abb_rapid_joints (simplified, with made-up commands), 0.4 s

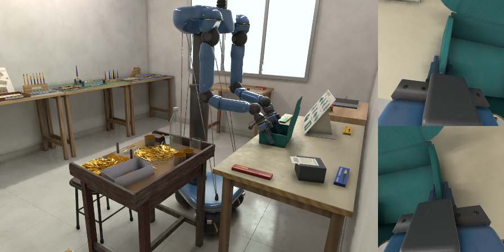R joints -11 -8 95 -5 -53 9, 498 -149 30, 57 4 -82, 6 -100 0, 14. L joints -26 -6 93 -19 -59 36, 480 86 27, 55 4 -83, 7 -100 0, 13. Torso joints 745. Base. Camera 909 -1680 596, -53 79 -30, 83 56 2
T_ROB_R: MoveAbsJ [-11.1,-8.2,95.3,-5.2,-52.9,9.3], v10, fine, tool0;
T_ROB_R: g_MoveTo 13.9;
T_ROB_L: MoveAbsJ [-26.3,-6.2,93.4,-18.8,-59.1,36.0], v10, fine, tool0;
T_ROB_L: g_MoveTo 13.5;
Set_torso [745.5];
Set_base [0.0,0.0,0.0];

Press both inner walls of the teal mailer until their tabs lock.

T_ROB_R: MoveAbsJ [-10.4,-7.6,91.5,-5.0,-49.7,8.8], v40, fine, tool0;
T_ROB_R: g_MoveTo 11.5;
T_ROB_L: MoveAbsJ [-26.2,-6.4,92.1,-20.4,-56.6,36.9], v20, fine, tool0;
T_ROB_L: g_MoveTo 11.1;
Set_torso [743.7];
